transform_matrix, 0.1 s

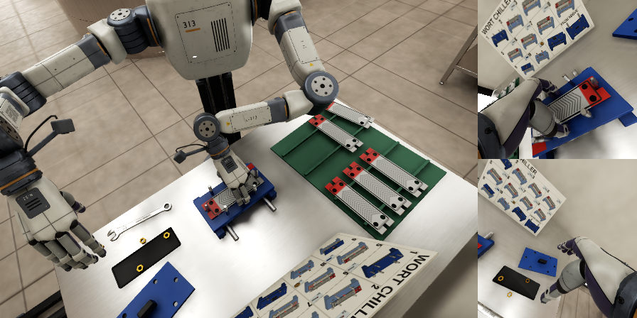R 624 -349 293, 0 0 -100, 93 37 0, 96, tips 15 -12 123, 21 106 124, 4 106 125, -13 107 122, -28 104 102. L 506 -52 64, 0 0 -100, -93 -37 0, 70, tips 15 -4 124, 24 -89 125, 6 -89 125, -10 -41 63, -21 -38 57. Base. Camera 875 -59 745, -57 6 -82, 25 96 -10
right matrix: -0.374 0.928 0.003 0.624 0.928 0.374 0.000 -0.349 -0.001 0.003 -1.000 0.293; gripper: 0.096; thumb: 0.015 -0.012 0.123; index: 0.021 0.106 0.124; middle: 0.004 0.106 0.125; ring: -0.013 0.107 0.122; little: -0.028 0.104 0.102
left matrix: 0.371 -0.929 0.000 0.506 -0.929 -0.371 -0.001 -0.052 0.000 0.001 -1.000 0.064; gripper: 0.070; thumb: 0.015 -0.004 0.124; index: 0.024 -0.089 0.125; middle: 0.006 -0.089 0.125; ring: -0.010 -0.041 0.063; little: -0.021 -0.038 0.057
base: 0.000 0.000 0.000

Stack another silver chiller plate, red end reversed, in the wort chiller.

left matrix: 0.359 -0.933 0.000 0.507 -0.933 -0.359 -0.001 -0.049 0.001 0.000 -1.000 0.096; gripper: 0.071; index: 0.024 -0.090 0.125; middle: 0.006 -0.090 0.125; ring: -0.010 -0.041 0.064; little: -0.021 -0.038 0.058
